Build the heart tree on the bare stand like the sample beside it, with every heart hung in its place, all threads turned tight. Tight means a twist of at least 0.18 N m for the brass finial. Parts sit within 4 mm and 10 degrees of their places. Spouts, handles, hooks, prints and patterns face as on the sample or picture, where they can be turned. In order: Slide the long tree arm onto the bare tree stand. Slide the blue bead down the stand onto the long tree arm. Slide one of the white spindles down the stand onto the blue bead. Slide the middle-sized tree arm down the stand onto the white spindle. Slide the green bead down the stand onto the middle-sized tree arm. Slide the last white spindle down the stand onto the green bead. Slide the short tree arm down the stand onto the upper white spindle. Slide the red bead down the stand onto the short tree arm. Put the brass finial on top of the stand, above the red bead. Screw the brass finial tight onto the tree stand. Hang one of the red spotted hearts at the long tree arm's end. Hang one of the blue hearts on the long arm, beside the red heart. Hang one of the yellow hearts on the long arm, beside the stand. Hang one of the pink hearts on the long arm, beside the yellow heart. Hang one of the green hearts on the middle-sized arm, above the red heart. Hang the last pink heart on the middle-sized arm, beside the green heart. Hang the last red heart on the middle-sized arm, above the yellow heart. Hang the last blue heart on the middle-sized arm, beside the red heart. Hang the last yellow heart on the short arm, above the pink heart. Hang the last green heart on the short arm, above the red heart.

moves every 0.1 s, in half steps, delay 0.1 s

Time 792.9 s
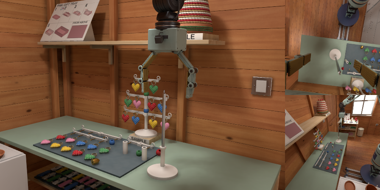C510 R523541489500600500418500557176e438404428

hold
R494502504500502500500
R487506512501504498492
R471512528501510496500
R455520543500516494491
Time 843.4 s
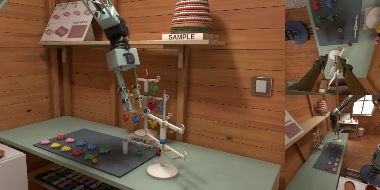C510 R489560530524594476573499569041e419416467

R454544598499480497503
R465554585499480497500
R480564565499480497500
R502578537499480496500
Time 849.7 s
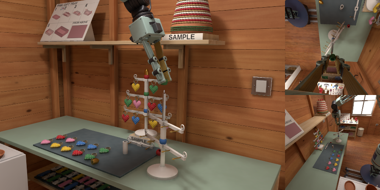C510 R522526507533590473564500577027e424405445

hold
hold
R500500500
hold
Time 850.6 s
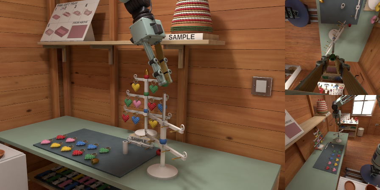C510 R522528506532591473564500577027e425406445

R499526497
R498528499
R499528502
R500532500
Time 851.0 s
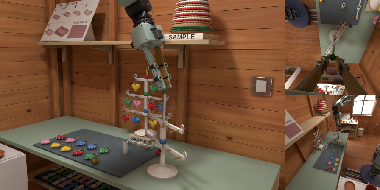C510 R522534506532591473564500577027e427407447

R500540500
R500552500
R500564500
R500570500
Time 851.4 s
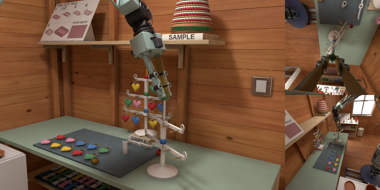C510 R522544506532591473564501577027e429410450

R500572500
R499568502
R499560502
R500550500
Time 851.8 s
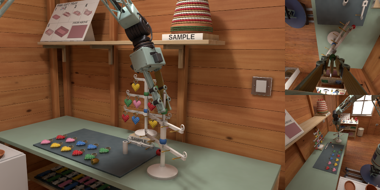C510 R522558506532591473564501577027e433414455

R500532500
R500516500502500501514
hold
R500502500500500500500
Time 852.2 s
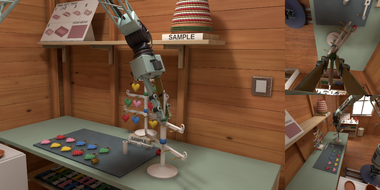C510 R522563506532591473564500577028e434416456

hold
hold
hold
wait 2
R500494500
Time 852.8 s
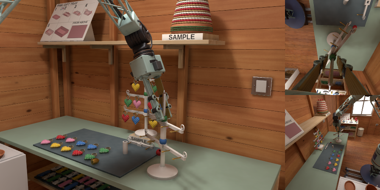C510 R522563506532591473564500577041e434416456

R497488503
R485480512
R471474521
R450472526502500501500
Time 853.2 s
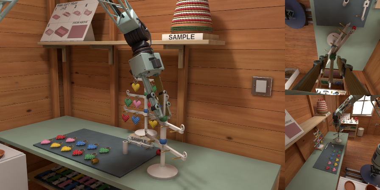C510 R519559508532591473564500577041e432414456

R433476520501500503500
R422484499504498506500
R418492479505498508500
R421496471509498512500
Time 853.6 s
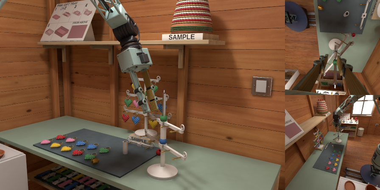C510 R505556509531592476563499578041e423408452

R427500484510498514500
R441506515509498516500
R452506551508498518500
R463516584508498518500
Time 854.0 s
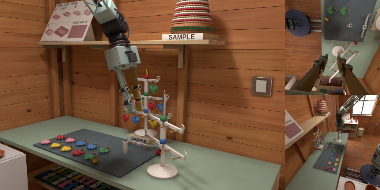C510 R492556511523596483561499579041e418404448

R471526596509498516503
R476544595510498514500
R479564586510498514500
R481582576512496515500
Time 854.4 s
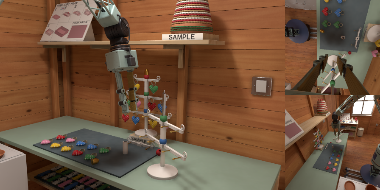C510 R486564530514598487560502580044e422412460

R484594569514496514500
R485600565514496514500
R486600563514498514500
R486592555513498511500
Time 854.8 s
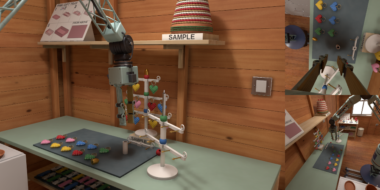C510 R482583544505600494558502581044e429424472

R488584545512498509500
R492566533511498506500
R497550520
R499530508506498502500
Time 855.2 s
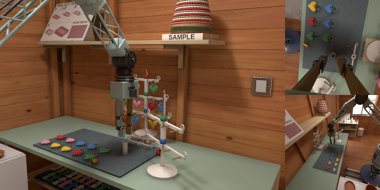C510 R480598551501600498557501582044e433433479

R501516503
R502508501
hold
hold
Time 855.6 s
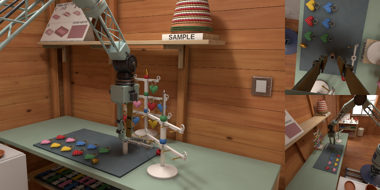C510 R480600551500600500557500582044e434434480

hold
hold
R500510500
R501522498
R500536500
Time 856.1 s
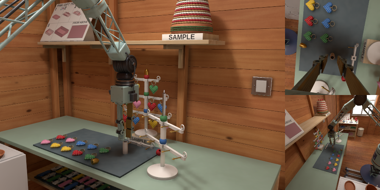C510 R480602551500600500557500582044e435435480

R500538500
R500532500
R501520498
R500510500
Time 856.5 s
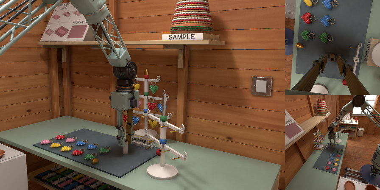C510 R481608551500600500557500582044e436438483

hold
hold
R500498500500500500466
hold
hold
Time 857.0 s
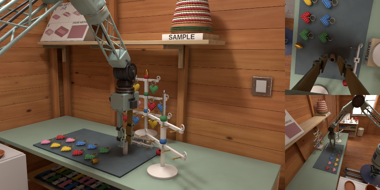C510 R480609551500600500557500582044e436438483

hold
hold
hold
hold
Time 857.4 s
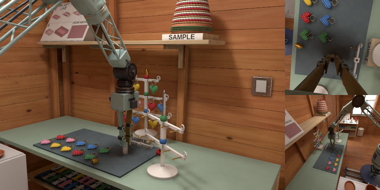C510 R480608551500600500557500582023e436438483

hold
R500492500
R500482500
R501464498
R503450497
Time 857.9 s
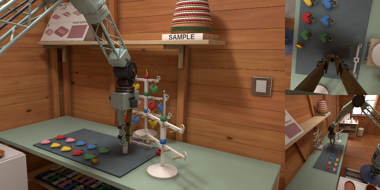C510 R480606551500600500557500582023e435436481

R508430490
R514414486
R521404478
R527400472
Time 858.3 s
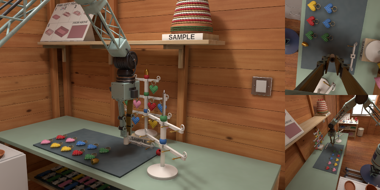C510 R483591549501600501557499582023e433427473

R531398469
R531396467
R531396469
R531396467
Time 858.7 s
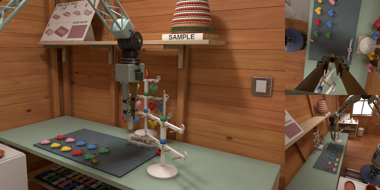C510 R488569542500600501557499582023e430417461

R531396467
R531396467
R533396467
R533396467
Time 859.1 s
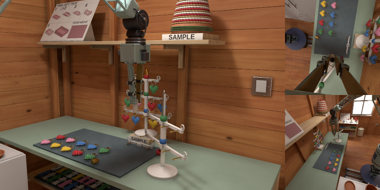C510 R495548535500600501557499582023e428410451

R531396469
R531400467
R537410462
R546426455
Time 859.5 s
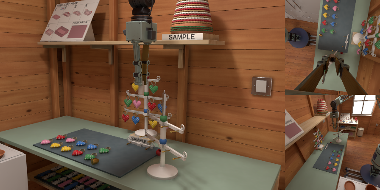C510 R501526528500600501557499582023e427405443

R555450443
R562474435
R567494433
R564504434
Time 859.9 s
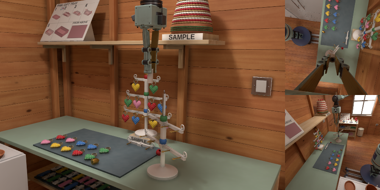C510 R513517517500600501557500582023e431404436

R551508446
R536506460
R521504478
R510502489
